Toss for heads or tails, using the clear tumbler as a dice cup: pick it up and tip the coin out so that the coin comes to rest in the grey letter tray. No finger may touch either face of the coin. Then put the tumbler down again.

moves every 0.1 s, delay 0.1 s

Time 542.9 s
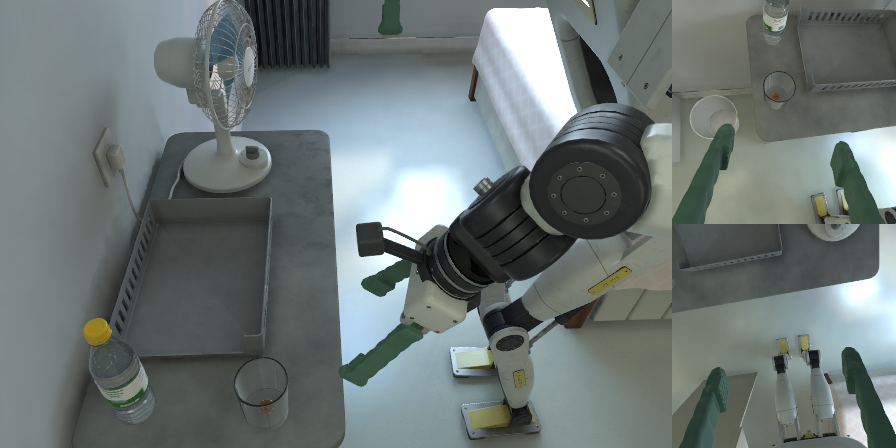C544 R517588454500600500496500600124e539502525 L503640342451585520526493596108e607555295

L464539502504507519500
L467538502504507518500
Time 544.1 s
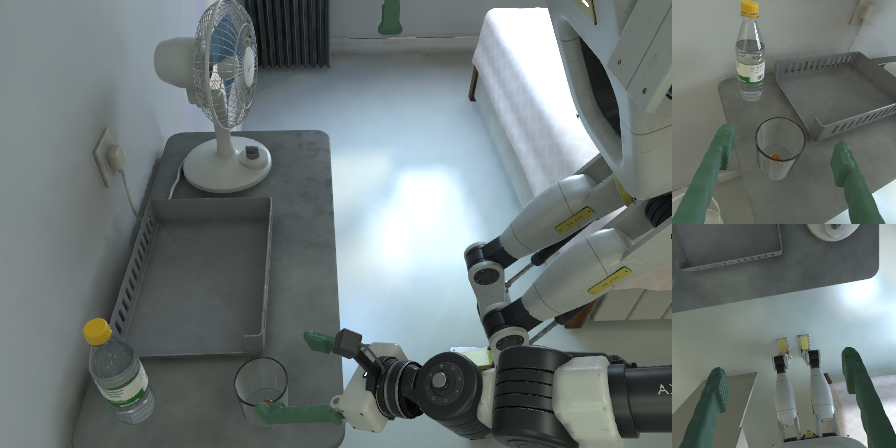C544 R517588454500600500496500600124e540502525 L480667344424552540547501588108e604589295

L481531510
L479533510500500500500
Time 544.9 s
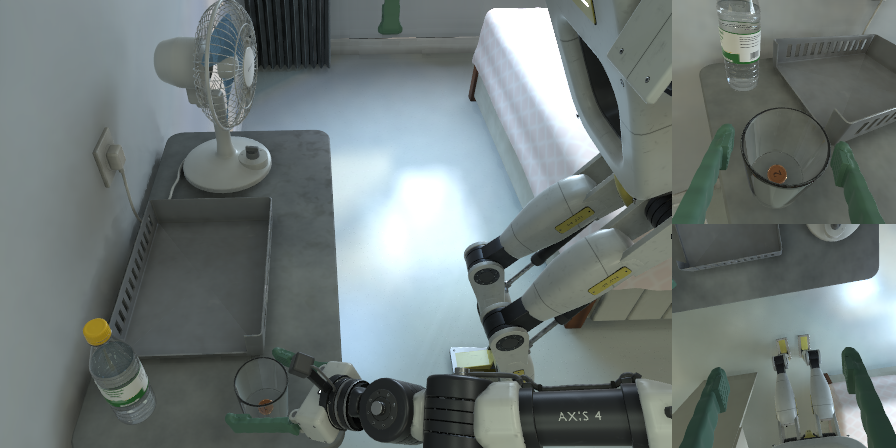C544 R517588454500600500496500600124e540502525 L467689352424551541547500588108e594617305

L500500500500499500460
L500500500500500500460
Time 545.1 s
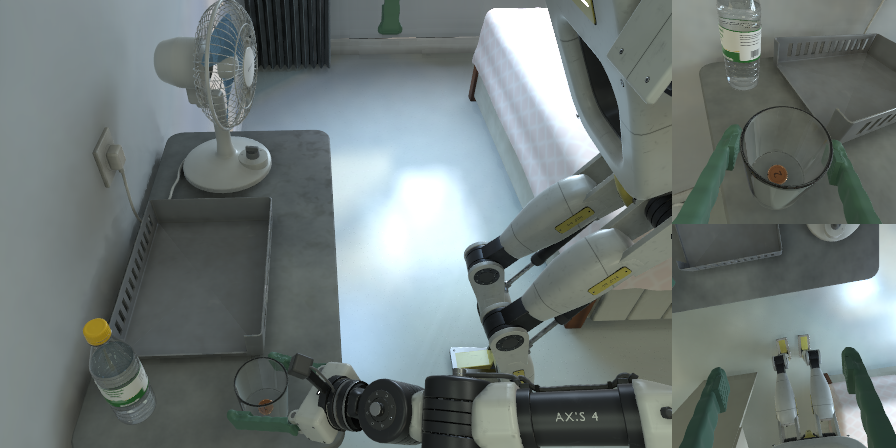C544 R517588454500600500496500600124e540502525 L467690352424551540547500588087e594618305

L500500500500500500460
L500500500500500500490
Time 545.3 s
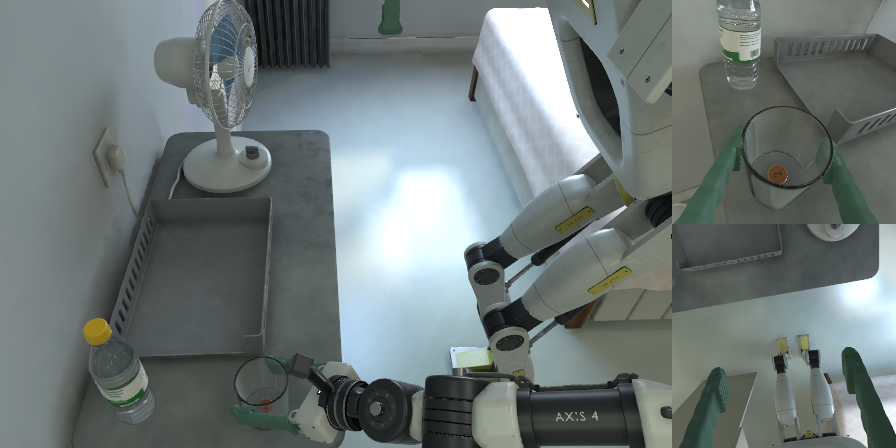C544 R517588454500600500496500600124e540502525 L467689352424551541547500588077e594618305

L500500500499500500490
L500500500499500500490
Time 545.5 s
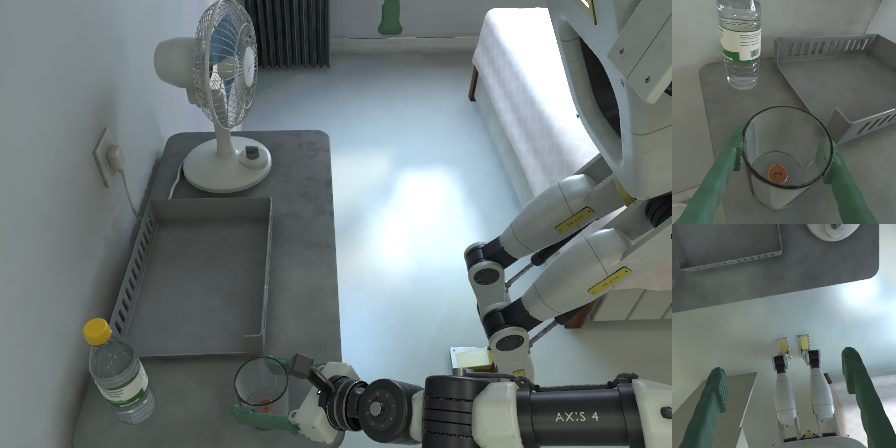C544 R517588454500600500496500600124e540502525 L467689352424551541547500588077e594618305

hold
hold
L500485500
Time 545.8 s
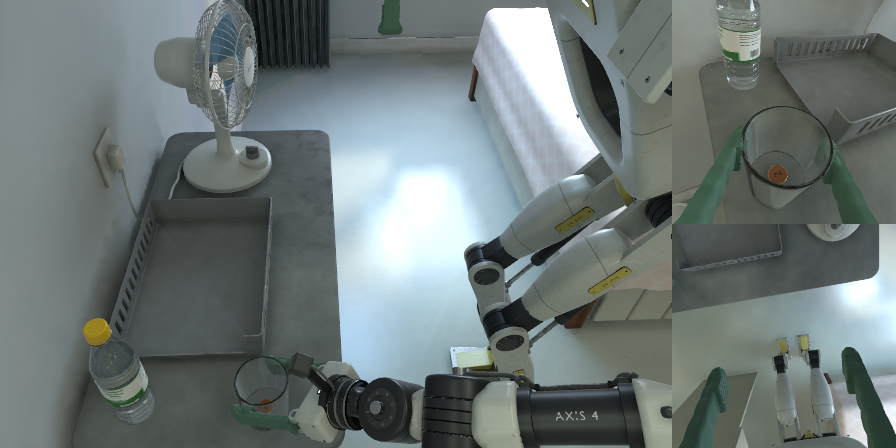C544 R517588454500600500496500600124e540502525 L467689352424551540547500588077e594618305

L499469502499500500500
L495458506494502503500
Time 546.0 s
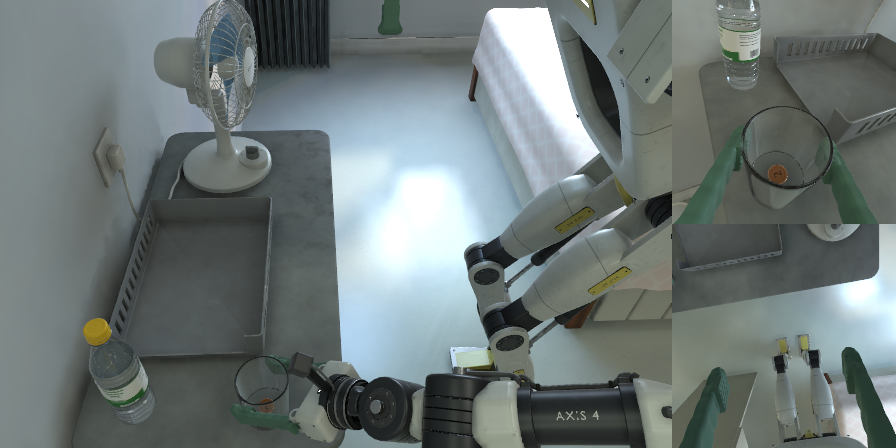C544 R517588454500600500496500600124e540502525 L467688352424551540547500588077e594616305

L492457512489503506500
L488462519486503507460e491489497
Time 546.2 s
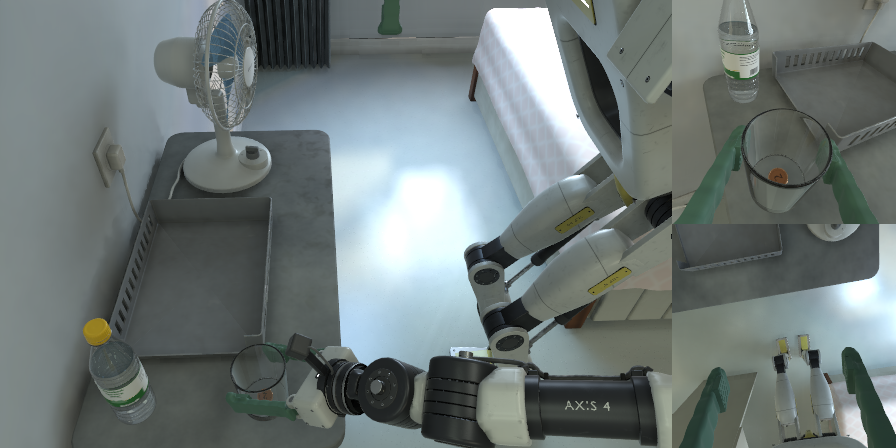C544 R517588454500600500496500600124e540502525 L466679353424552539548504588079e594612303

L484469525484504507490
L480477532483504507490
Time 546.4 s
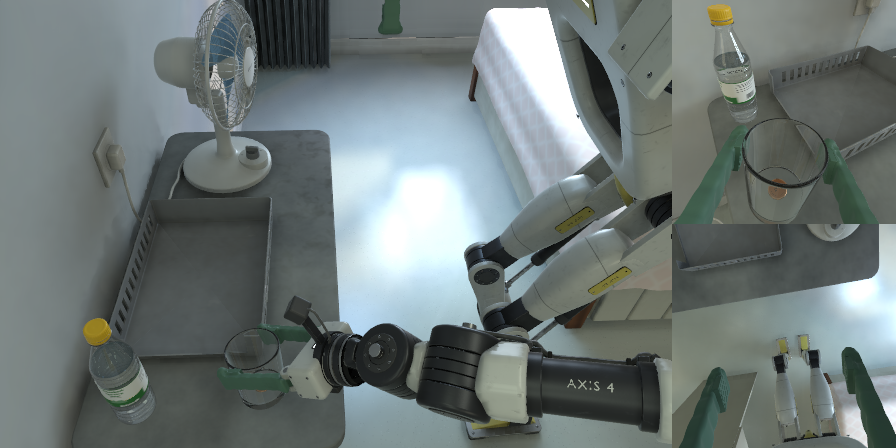C544 R517588454500600500496500600124e540502525 L464670356422552535549516586079e593610302

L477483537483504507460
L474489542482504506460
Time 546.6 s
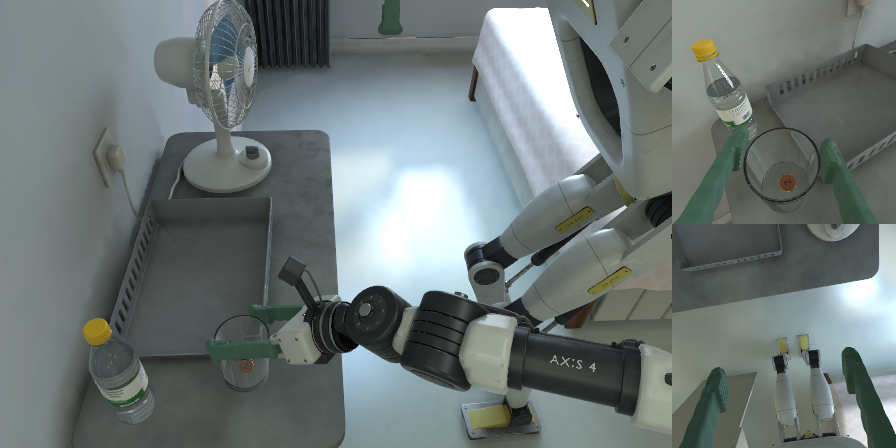C544 R517588454500600500496500600124e540502525 L459665363420552531550529581079e588612304

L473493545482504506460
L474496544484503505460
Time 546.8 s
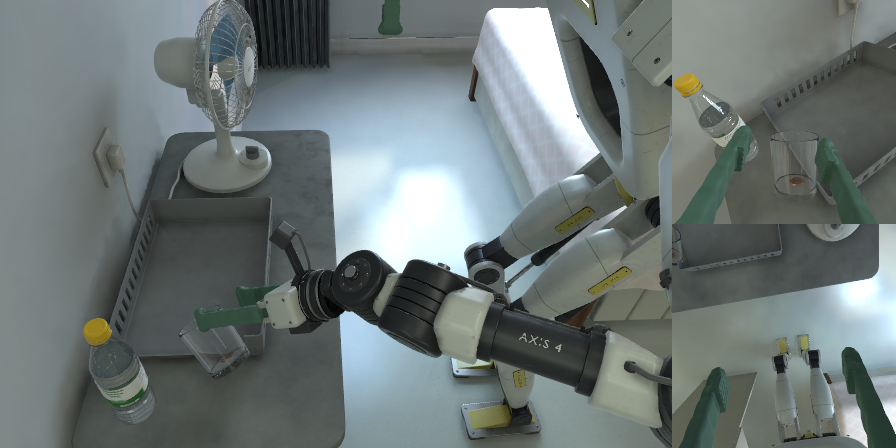C544 R517588454500600500496500600124e540502525 L454663372419552526551542575067e581617308

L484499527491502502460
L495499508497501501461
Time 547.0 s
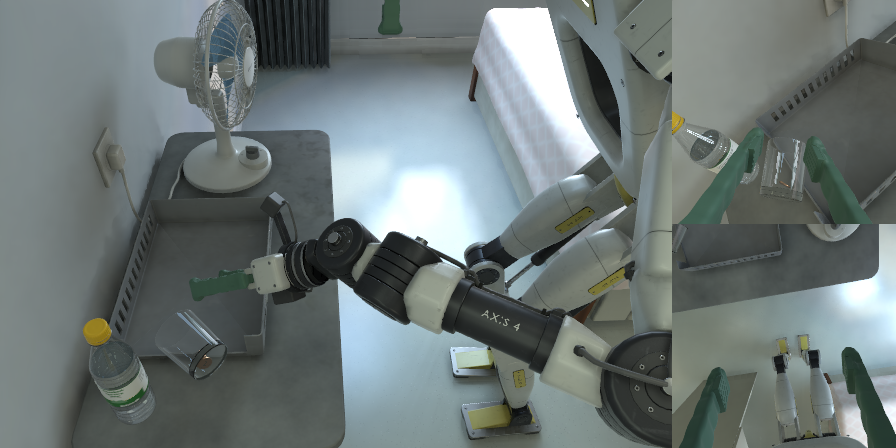C544 R517588454500600500496500600124e540502525 L448662382417551522551553568040e573623315

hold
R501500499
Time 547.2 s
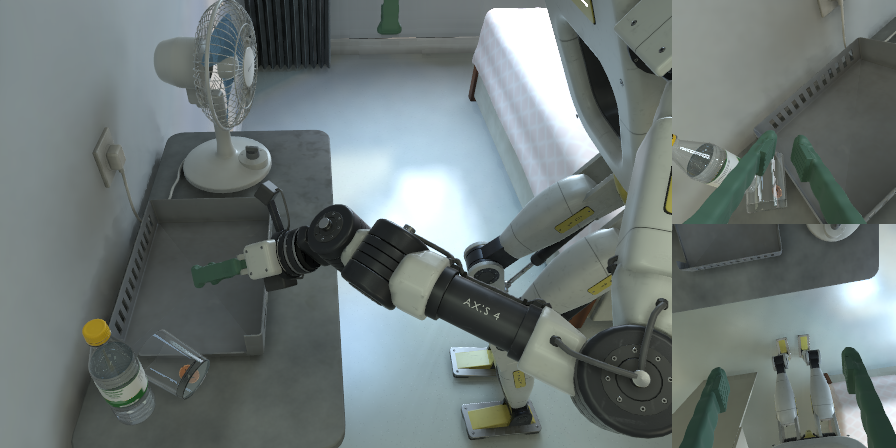C544 R517588454500600500496500600124e540502525 L446661384417552521551555566011e570624317

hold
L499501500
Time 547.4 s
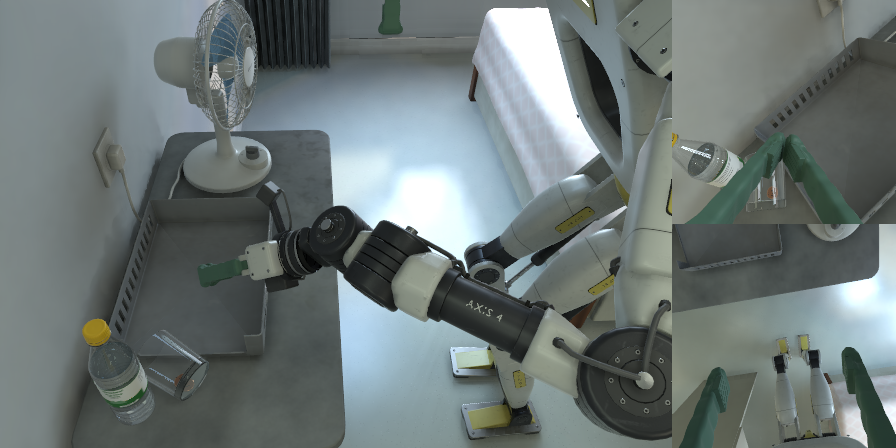C544 R517588454500600500496500600124e540502525 L447661384417551521551556566000e571624317

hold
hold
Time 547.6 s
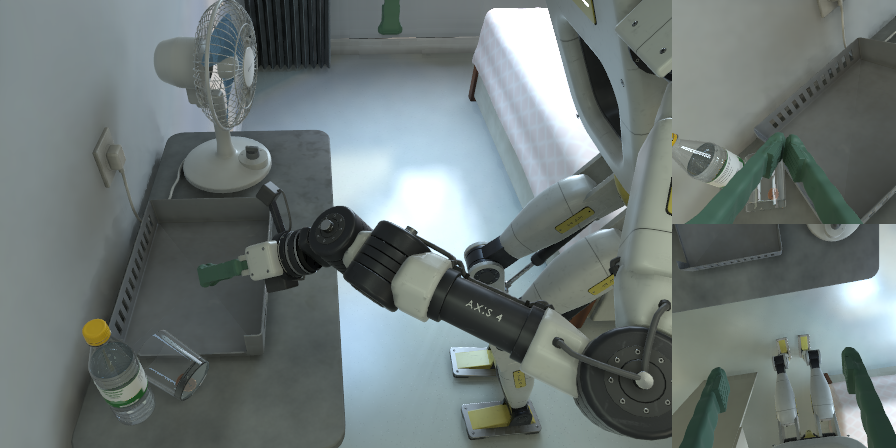C544 R517588454500600500496500600124e540502525 L446661384417551521551555566000e571624317

L503501494500498496540
L505503488500496491540
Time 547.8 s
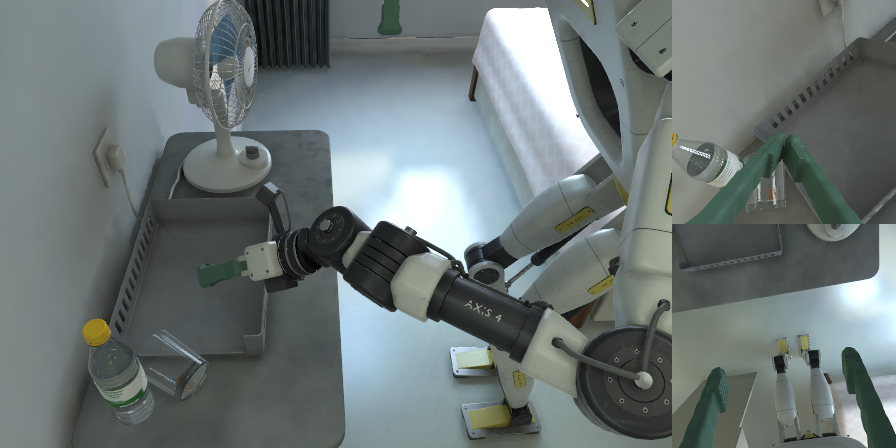C544 R517588454500600500496500600124e539502525 L446661384417551521551555566000e571624317

L506505482499494487540
L506508479499493485540
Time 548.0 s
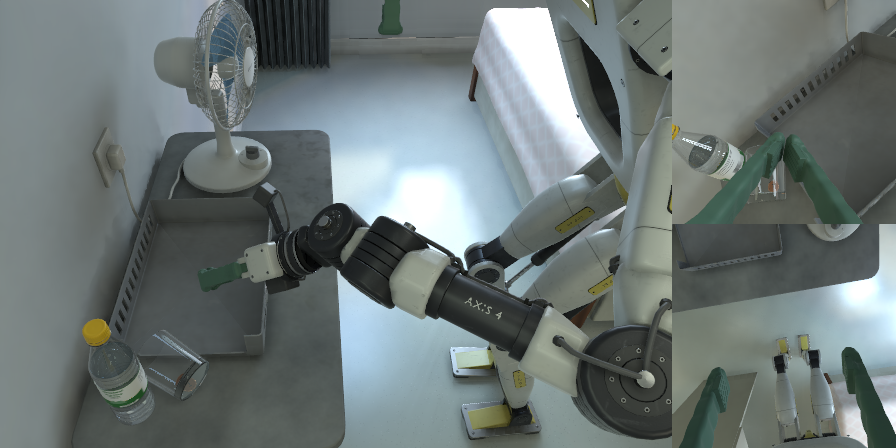C544 R517588454500600500496500600124e540502525 L448662381419556519552552567005e569622316

L505510476499493484540
L504513474499492483540
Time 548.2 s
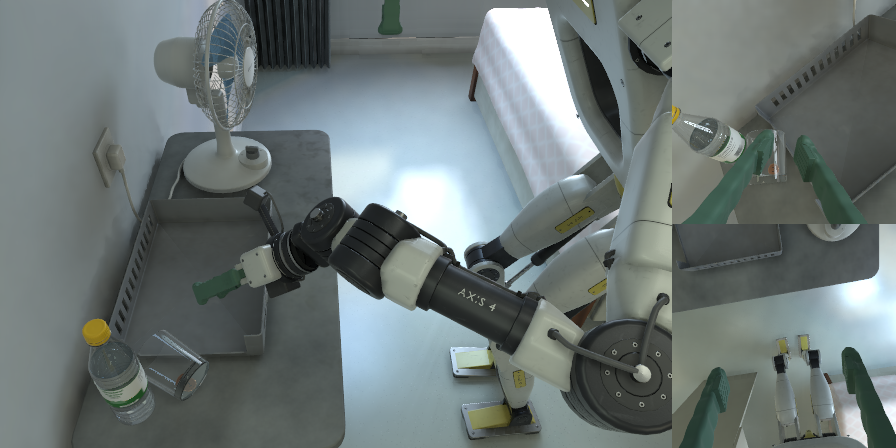C544 R517588454500600500496500600124e540502525 L449664377425564515554547570031e566620316

L502515474499492483540
L501516475499492483526
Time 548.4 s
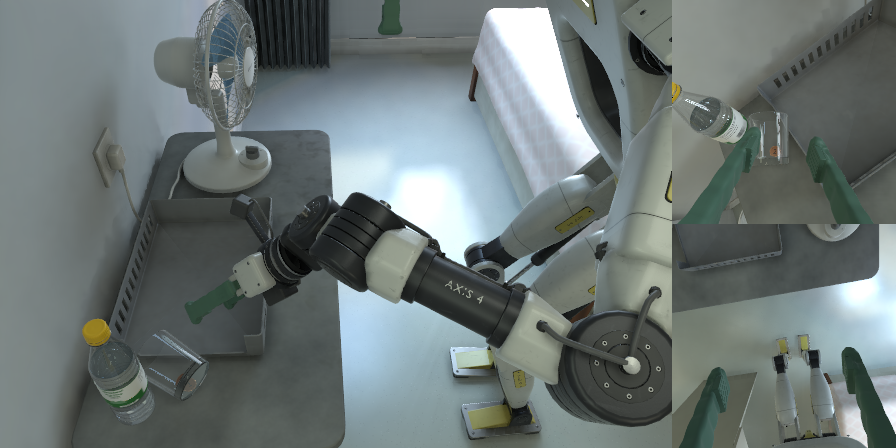C544 R517588454500600500496500600124e540502525 L450666371432573510555541573060e562618318

L500517476499492482500
L499518479499492482500
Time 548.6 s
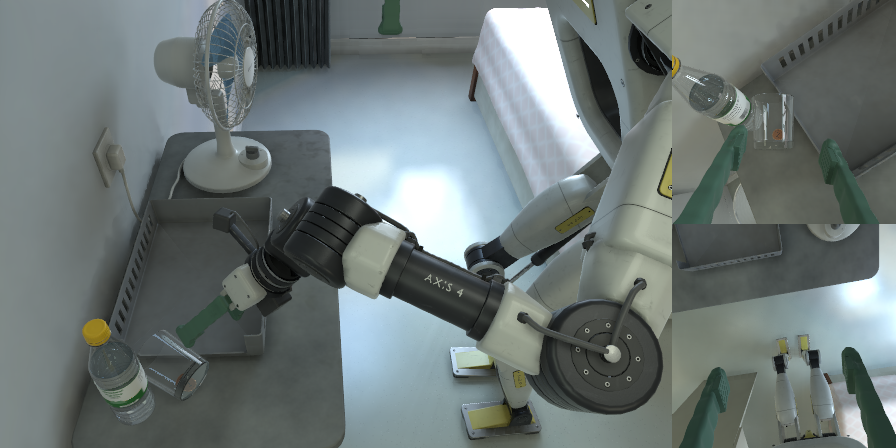C544 R517588454500600500496500600124e540502525 L450670365441581507556534576086e557616320

L498518481498492483500e466483520
L497518483498492483500e465477521
